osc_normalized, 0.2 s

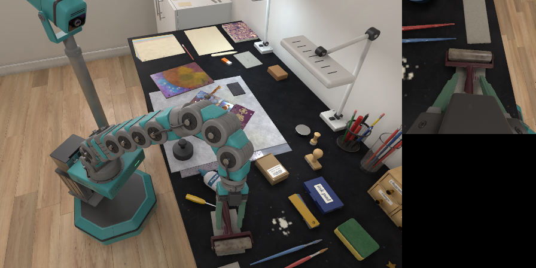R 719 -122 785, 16 -38 -91, -85 -52 7, 51. Camera 772 -427 1513, -29 60 -75, 90 44 1

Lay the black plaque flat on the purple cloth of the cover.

[0.000, 0.000, -0.002, -0.006, 0.007, 0.003, -1.00]
